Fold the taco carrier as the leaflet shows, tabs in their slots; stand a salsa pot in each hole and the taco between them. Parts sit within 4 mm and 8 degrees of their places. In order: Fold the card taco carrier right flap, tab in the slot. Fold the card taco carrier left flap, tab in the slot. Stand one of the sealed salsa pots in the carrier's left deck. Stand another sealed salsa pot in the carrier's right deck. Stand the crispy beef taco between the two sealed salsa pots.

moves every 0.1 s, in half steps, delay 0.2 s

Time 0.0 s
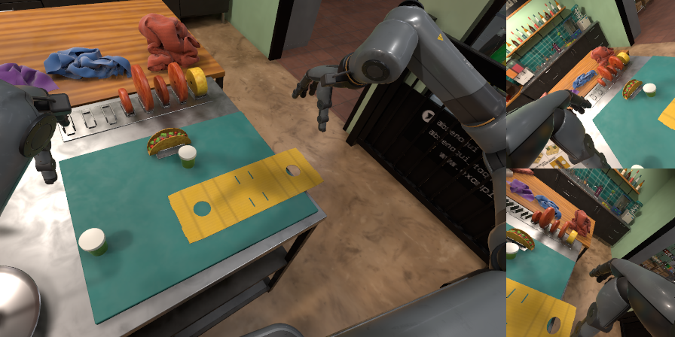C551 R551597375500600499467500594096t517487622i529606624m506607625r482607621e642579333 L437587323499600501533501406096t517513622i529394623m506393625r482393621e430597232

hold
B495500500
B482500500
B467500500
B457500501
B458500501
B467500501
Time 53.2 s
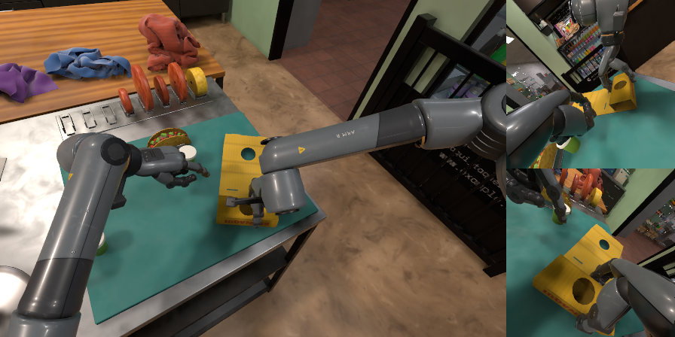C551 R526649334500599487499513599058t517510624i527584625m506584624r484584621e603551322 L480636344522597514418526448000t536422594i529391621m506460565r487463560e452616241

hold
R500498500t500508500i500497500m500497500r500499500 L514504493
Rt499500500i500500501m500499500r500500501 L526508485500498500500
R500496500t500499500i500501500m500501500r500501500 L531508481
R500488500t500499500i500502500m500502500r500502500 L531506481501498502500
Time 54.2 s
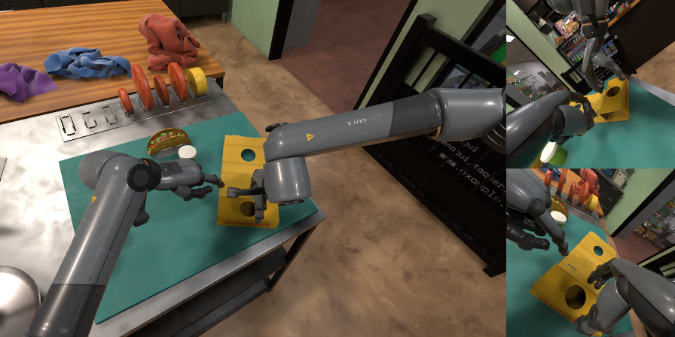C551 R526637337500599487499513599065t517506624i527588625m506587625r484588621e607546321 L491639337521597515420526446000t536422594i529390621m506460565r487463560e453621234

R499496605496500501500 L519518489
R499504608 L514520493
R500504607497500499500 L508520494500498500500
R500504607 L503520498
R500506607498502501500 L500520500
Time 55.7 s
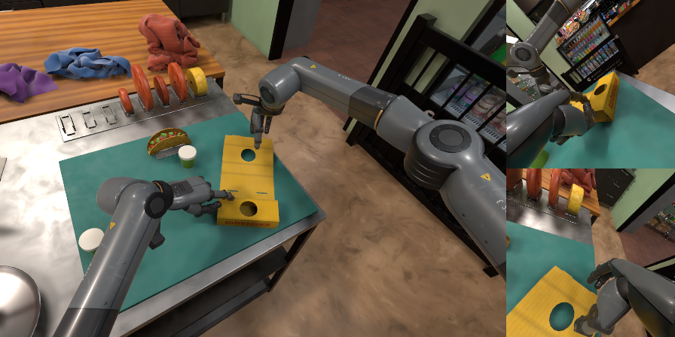C551 R525642393500597474500526597065t517506624i527587625m506588625r484588621e591572323 L495648335523596517422529445000t536422594i530385618m506460565r487463560e455626229

Li499507503
Li499509504
hold
R502502503 Li499510504
R501502504 Li499512504
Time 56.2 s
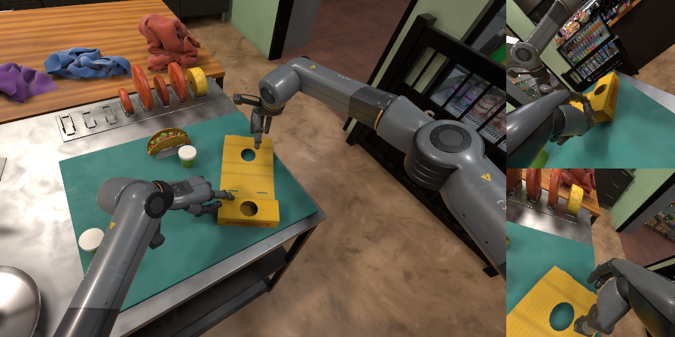C551 R525642393500597475500525597065t517506624i527587625m506588625r484588621e591572323 L496648335523596517422529445000t536422594i530385619m506460565r487463560e455626229

R501502504 Li499512504
Li499512504
Li499512504
Li499513505
R498512504497500499500t500503500i500497500m500495500r500496500 L499518498i499513505
R497530507493498500500 L499520498i499514505
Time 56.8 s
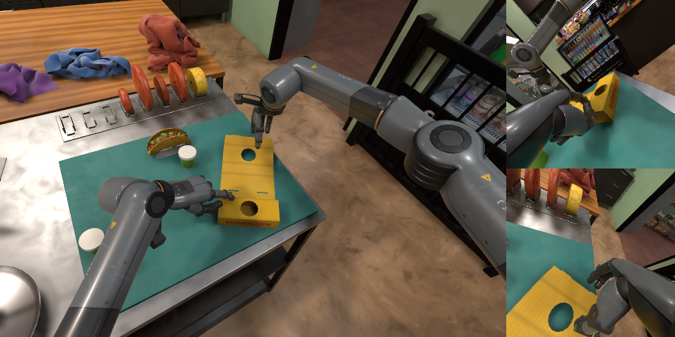C551 R526642393500597475500525597065t517506624i527587625m506588625r484588621e591572323 L496648335524596517422529445000t536422594i530387619m506460565r487463560e455626229

R496536501490498500500t500504500m500495500r500496500
R498520494492500498500t500503500i500497500m500495500r500495500
R499506488493500500500t500503500i500497500m500495500r500495500 L499522498
R501500487493500500500t500503500i500497500m500495500r500495500 Li499515505
R500496490t500504500i500496500m500495500r500495500
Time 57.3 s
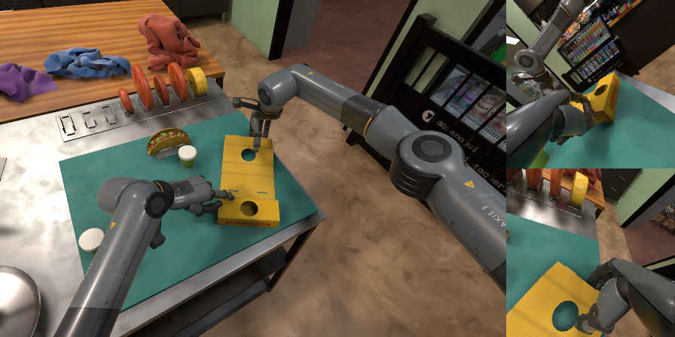C551 R525647392500595468499532595055t517510624i527583625m506580625r484581621e587577321 L496648335524596517422530445000t536422594i530387620m506460565r487463560e456626229

R498488497497500499500i500496500m500495500r500495500
R499482498498500501500t500504500i500495500m500495500r500500499 Li498516505
R498484497t500504500i500495500m500495500
R501486497t500504500i499494500m500495500
R499486498t500505500i500499500m500499500 Li498517505
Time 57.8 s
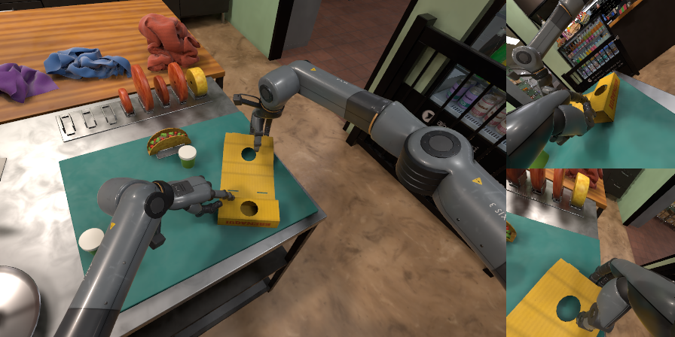C551 R525644390500594466499534594043t517516624i526577625m506573625r485578621e589574322 L496648335524595517422530445000t536422594i530387620m506460565r487463560e456626229

R499486498t500505500
R499486496t500505500 Li498518505
R499488496t500505500
R501490497t500505499 Li498518505
R499490498t500505499 Li498518504
